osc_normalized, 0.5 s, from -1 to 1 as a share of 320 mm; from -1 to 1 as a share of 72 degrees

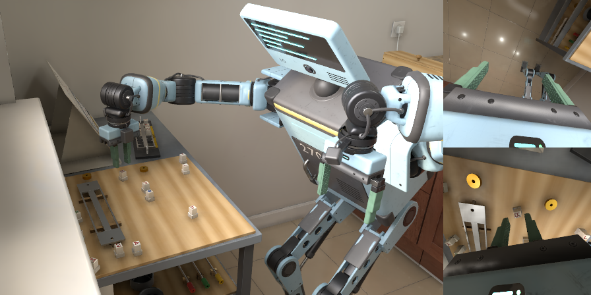R 617 -347 74, 1 0 -100, -97 -25 -1, 31. L 421 323 229, 0 0 -100, 0 -100 0, 110. Base. Camera 1058 786 697, -52 -73 -43, -82 57 3

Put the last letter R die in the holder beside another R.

[-0.003, -0.001, -0.034, 0.000, 0.000, -0.020, 0.44, 0.000, 0.000, 0.000, 0.000, 0.000, 0.000, -1.00, 0.000, 0.000, 0.000]
